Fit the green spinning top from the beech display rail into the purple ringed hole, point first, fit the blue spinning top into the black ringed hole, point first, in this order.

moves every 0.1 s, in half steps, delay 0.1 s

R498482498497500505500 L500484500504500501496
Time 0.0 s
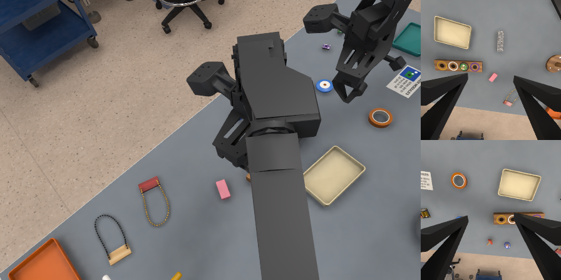C557 R552626354502600501439502421066 L505615313500600498438498422066

L502488508506500501500
L506494517506500499495
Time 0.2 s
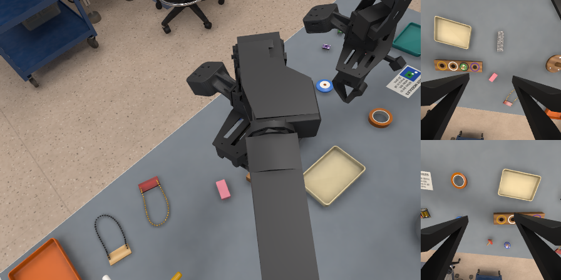C557 R552626354502600501439502421066 L505615313500600498438498422062

L508514537503496493500
L507540560496490482495
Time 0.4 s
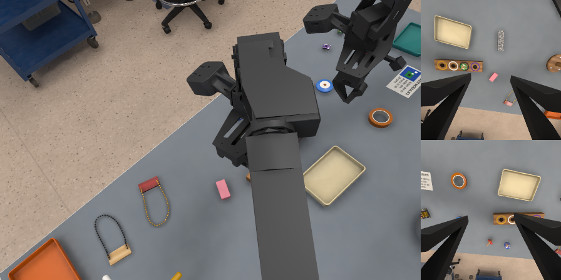C557 R552626354502600501439502421066 L505617314501600498438499421057

L508564580489482472500
L504580591485474460496
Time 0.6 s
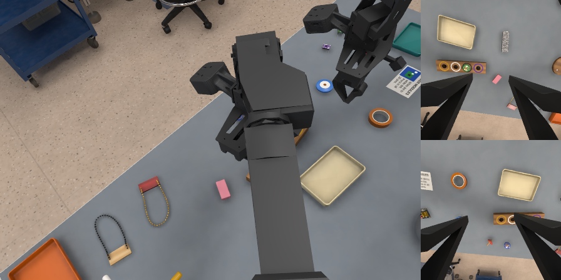C557 R552626354502600501439502421066 L507622320507600495440500420052

L506590597482470455500
L512596598481470453500
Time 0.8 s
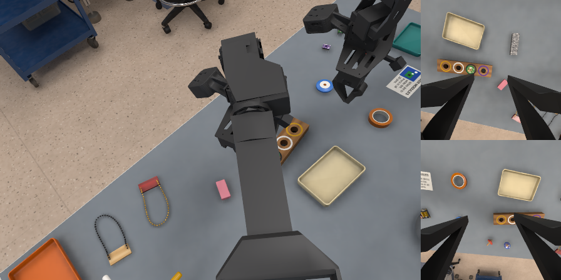C557 R552626354502600500439502421066 L507631327519598490447501415048

L517596591482474455500
L518594578484476458500
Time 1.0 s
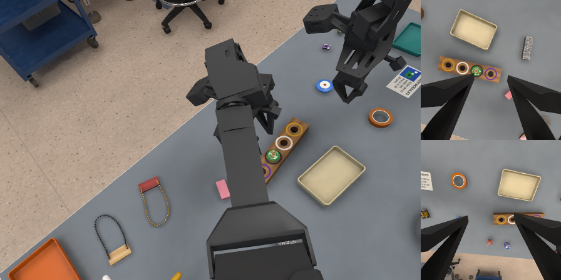C557 R552626354502600500439502421066 L508640334532594485455501411048

L519582557489482468500
L521566536496490480500
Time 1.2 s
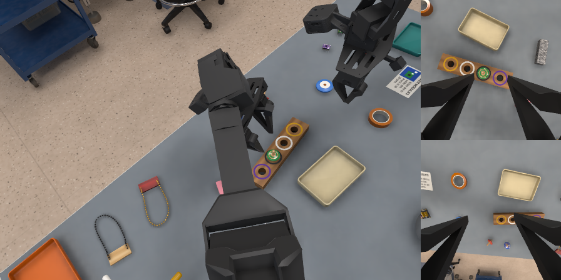C557 R552626354502600500439502421066 L510649339542589482460501408048

L517540521500498490500
L513516513
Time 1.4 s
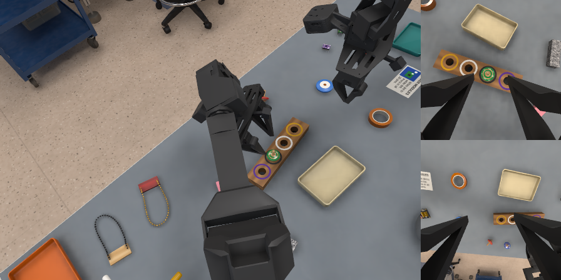C557 R552626354502600500439502421066 L511655341546587481462500408048

L510500510
L509490510
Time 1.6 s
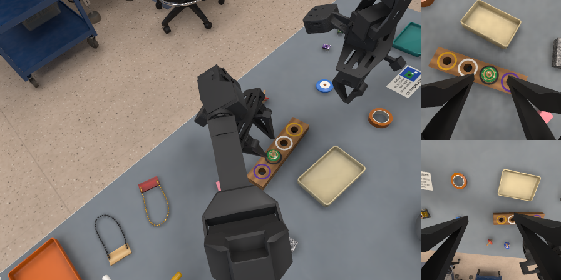C557 R552626354502600500439502421066 L511656341546587480462500408048

hold
hold
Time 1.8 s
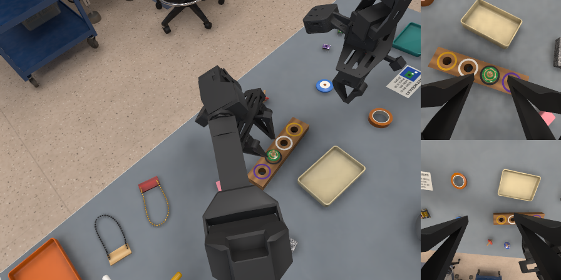C557 R552626354502600500439502421066 L511657341546587480461500408048

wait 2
L508474508510502500500
L510472508513502501500
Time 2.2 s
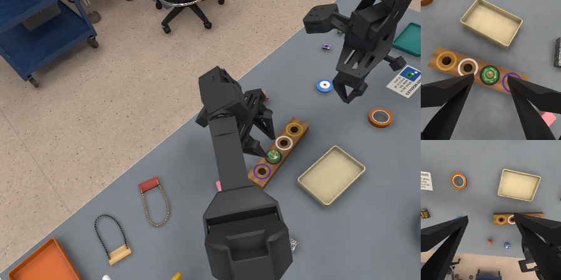C557 R552626354502600500439502421066 L511657341546587480461500408048

L513482505
L515490505
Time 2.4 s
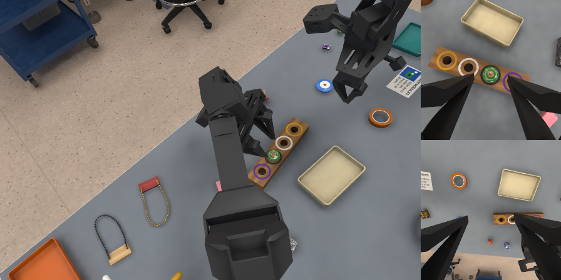C557 R552626354502600500439502421066 L512658341546587481461500408048

L515494505513502503500
L515496505
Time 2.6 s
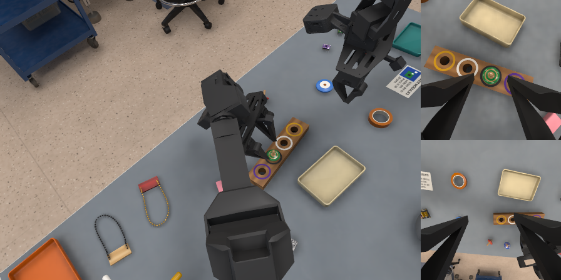C557 R552626354502600500439502421066 L513661341546587481461501408048

L512488506
L510478506511502502460
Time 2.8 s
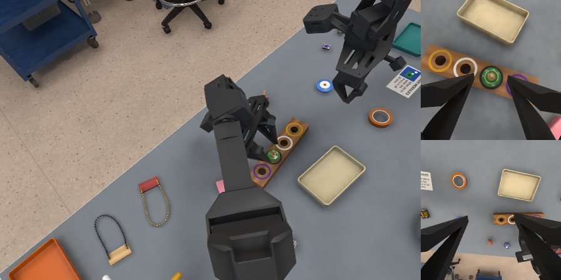C557 R552626354502600500439502421066 L514664341545587482461501408048

L506468507510502500460
L504464507510502500460
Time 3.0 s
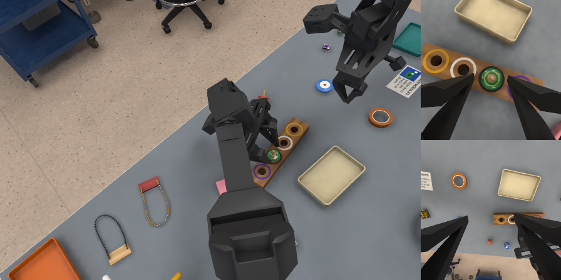C557 R552626354502600500439502421066 L514665340545587482461501408041

L504460509510500500463
hold
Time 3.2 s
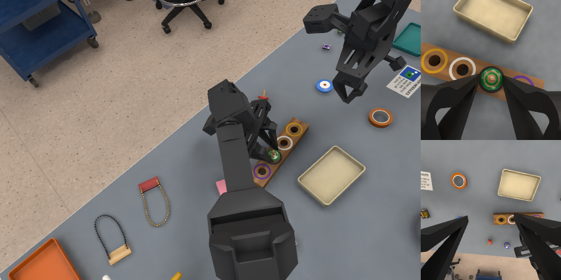C557 R552626354502600500439502421066 L514665340545587482461501408029

hold
hold
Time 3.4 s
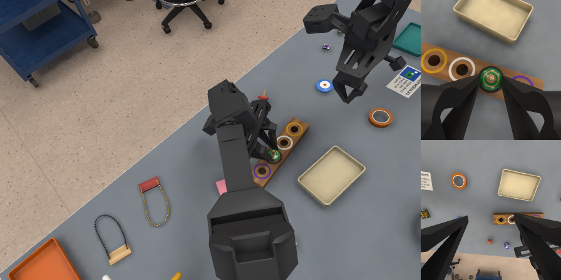C557 R552626354502600500439502421066 L514665340545587482461502408028

hold
L503452512511502502500
L501442514513502501500
L496428511513500501500
L489414507511498502500
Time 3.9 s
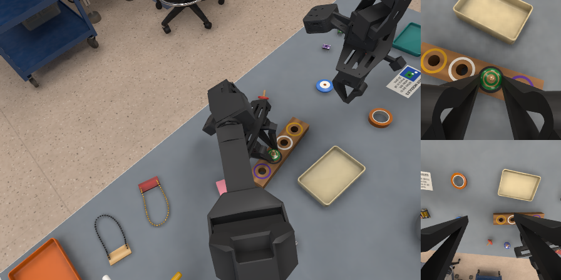C557 R552626354502600500439502421066 L514665340545588482461502408028

L477412489509498502500
L465422471505498503500
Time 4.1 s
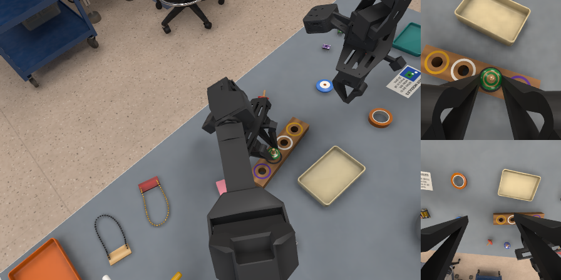C557 R552626354502600500439502421066 L514662340545588482461502408028

L456444459503496503500
L456468459
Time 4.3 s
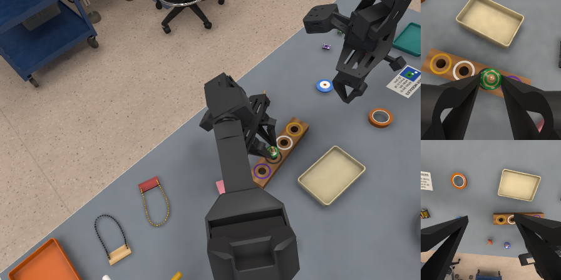C557 R552626354502600500439502421066 L512658338544588482461501408028

L465484471
L478494484505498503500
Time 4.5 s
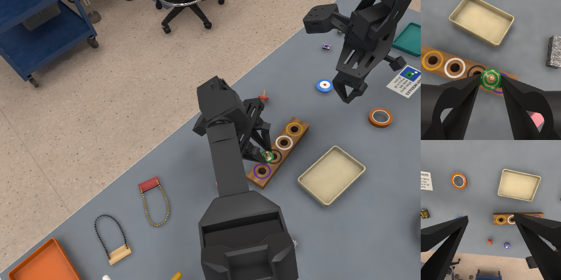C557 R552626354502600500439502421066 L508658334544588481462499408028

L488496492504500501500
L496496499504500501500
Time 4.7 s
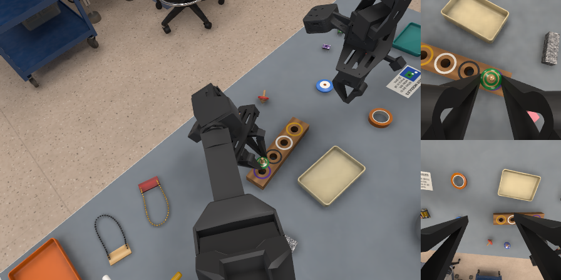C557 R552626354502600500439502421066 L506661332544588481463498407028

L496492501
hold
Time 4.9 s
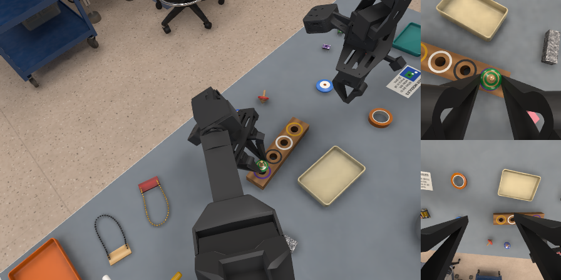C557 R552626354502600500439502421066 L507662331544588480462498407028

L497486505
L497482505
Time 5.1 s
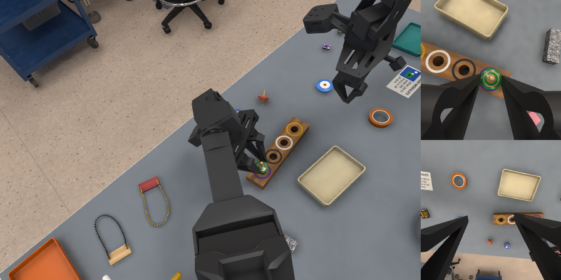C557 R552626354502600500439502421066 L507662331544588480462498407028

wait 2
L497484505
L499488504
L501492506
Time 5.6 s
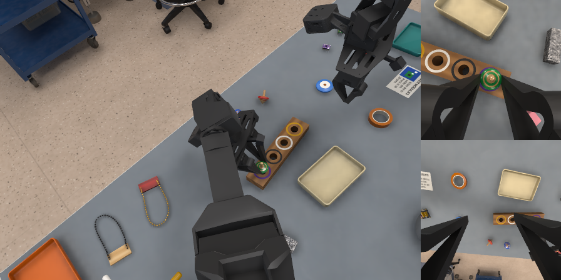C557 R552626354502600500439502421066 L507663331544588480462498407028

L503498505
L503502505
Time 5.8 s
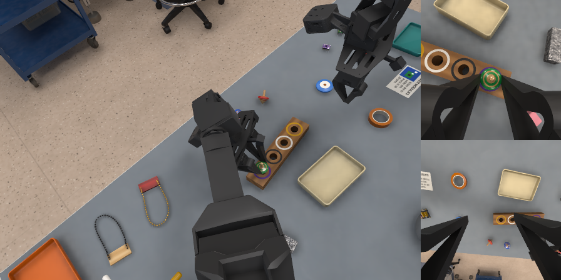C557 R552626354502600500439502421066 L506663332544588481463498407028

L503506505504502499500
L503506505
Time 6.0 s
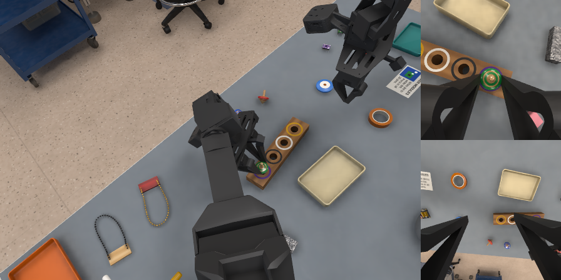C557 R552626354502600500439502421066 L506664332544588481463499407028

hold
hold
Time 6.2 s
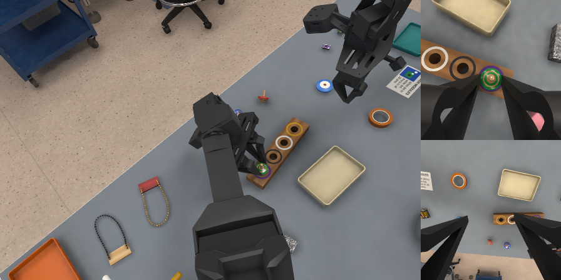C557 R552626354502600500439502421066 L507665332544588481462499407028

L503488503
hold
hold
L500478508506500501500
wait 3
L500478508506500501520
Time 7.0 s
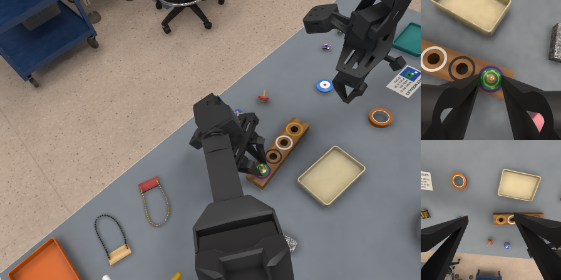C557 R552626354502600500439502421066 L507665332544588481462499407028

hold
hold
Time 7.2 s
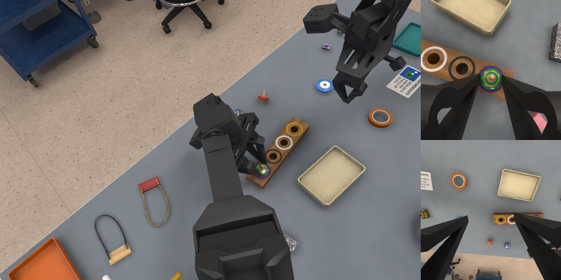C557 R552626354502600500439502421066 L507665332544588481462499407040

hold
hold
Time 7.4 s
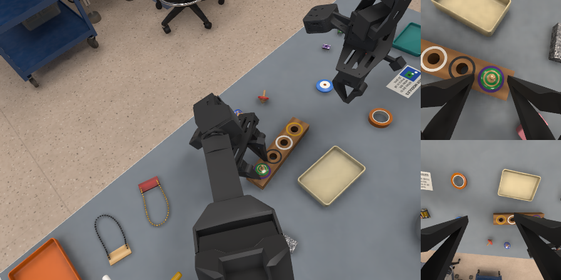C557 R552626354502600500439502421066 L507665332544588481462499407048

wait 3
R484488504497500507496 L501472506504500499500
R467496510497498507491 L503462503
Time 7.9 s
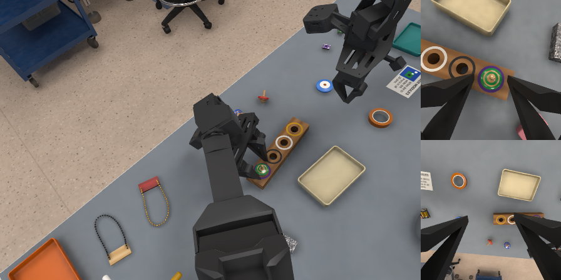C557 R552626354502600500439502421063 L507665332544588481462499407048

R437512522503498512500 L503438503
R406528536506500517496 L501412504506500501518
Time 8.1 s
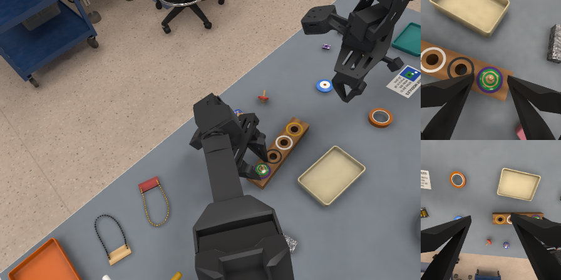C557 R550628354501600501440501420057 L507665331544587479462497408048

R378542548511500522500 L491388486
R363552554514498527495 L479378462
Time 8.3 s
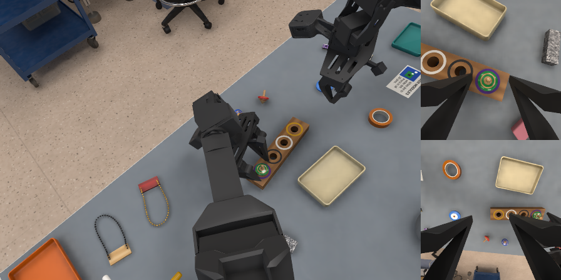C557 R541632357497600503440501420053 L507660330544587478462497408062

R357556557515498531500 L464384430
R357558557518498533500 L452400408
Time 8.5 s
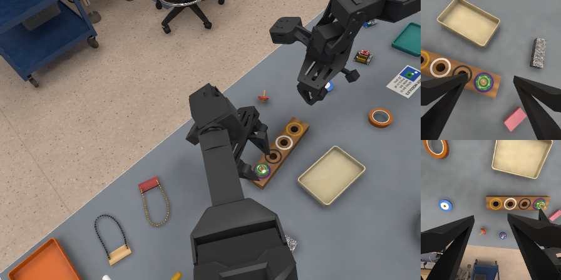C557 R531638362491599508441501419048 L505652326544587479461498408066

R357560555518498533500 L448412397
R361564554518498533500 L452422396
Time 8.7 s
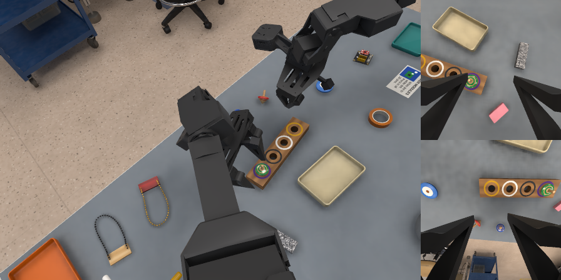C557 R520645366484598513441501419048 L501647317544587480462498408066

R368564553515498529500 L457432403
R382560549514498526500 L464440414
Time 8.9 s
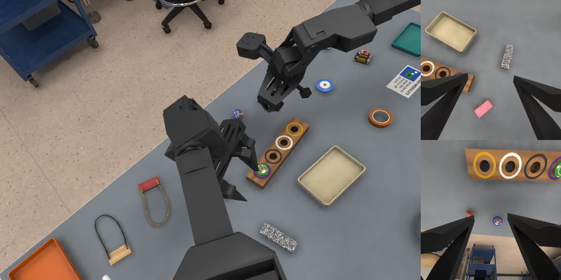C557 R511652369477596517442501419048 L498643310544587480462498408066

R409546541509498521500 L470450433
R435528531 L479460452
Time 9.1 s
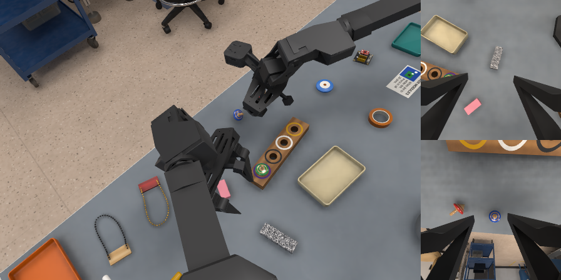C557 R503658373473594520442501419048 L495640303544587481462499407066

R457506518 L487468470504500501500
R472492511
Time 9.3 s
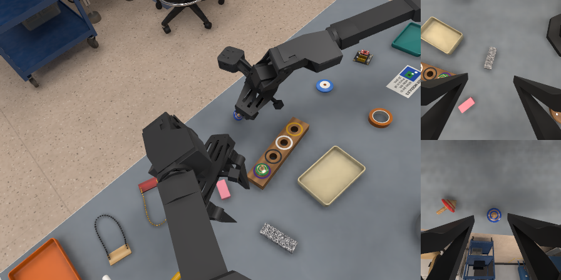C557 R500662375472594521442501418048 L494639301544587480462498407066

R479482505
R482478504
